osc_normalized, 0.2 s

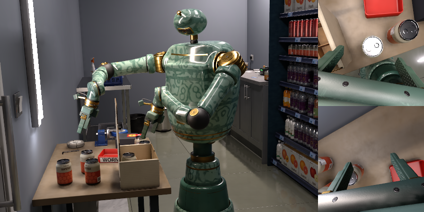R 541 -273 994, 27 -27 -92, -72 -70 0, 80. L 284 -89 953, 18 -34 -92, -89 -46 -1, 110. Base. Camera 1394 1368 1417, -62 -76 -18, -77 64 -4

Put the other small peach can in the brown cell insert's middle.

[0.000, 0.000, 0.000, 0.000, 0.000, 0.000, -0.46, -0.001, -0.007, -0.003, 0.000, 0.000, 0.000, -1.00, 0.000, 0.000, 0.000]
